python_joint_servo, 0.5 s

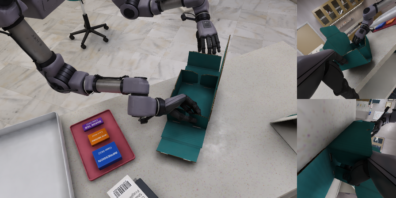R joints 8 -5 93 37 -45 -119, 616 -161 801, 88 -15 -46, 15 99 -2, 0, tips 12 40 123, 21 52 125, 5 52 125, -11 52 121, -29 49 110. L joints 26 12 82 64 -81 -63, 587 185 836, 15 -34 -93, -38 85 -37, 92, tips 15 8 124, 25 -95 127, 5 -102 125, -16 -102 122, -39 -100 104. Torso joints 430. Base. Camera 650 -668 1487, -25 61 -75, 95 31 -6
right.servo_j([0.139, -0.090, 1.626, 0.653, -0.792, -2.084])
right.gripper.move(0.000)
right.move_thumb(0.012, 0.040, 0.123)
right.move_index(0.021, 0.052, 0.125)
right.move_middle(0.005, 0.052, 0.125)
right.move_ring(-0.011, 0.052, 0.121)
right.move_little(-0.029, 0.049, 0.110)
left.servo_j([0.446, 0.204, 1.427, 1.120, -1.416, -1.102])
left.gripper.move(0.092)
left.move_thumb(0.015, 0.008, 0.124)
left.move_index(0.025, -0.095, 0.127)
left.move_middle(0.005, -0.102, 0.125)
left.move_ring(-0.016, -0.102, 0.122)
left.move_little(-0.039, -0.100, 0.104)
torso.move(0.430)
base.move(0.000, 0.000, 0.000)

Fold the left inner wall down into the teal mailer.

right.servo_j([0.118, -0.082, 1.618, 0.709, -0.750, -2.153])
right.move_thumb(0.019, 0.069, 0.109)
right.move_index(0.020, 0.036, 0.117)
right.move_middle(0.005, 0.045, 0.120)
right.move_ring(-0.011, 0.048, 0.120)
left.servo_j([0.523, 0.106, 1.364, 1.135, -1.509, -1.178])
left.gripper.move(0.052)
left.move_thumb(0.016, -0.026, 0.126)
left.move_index(0.025, -0.086, 0.129)
left.move_middle(0.005, -0.091, 0.126)
left.move_ring(-0.016, -0.096, 0.122)
left.move_little(-0.038, -0.094, 0.107)
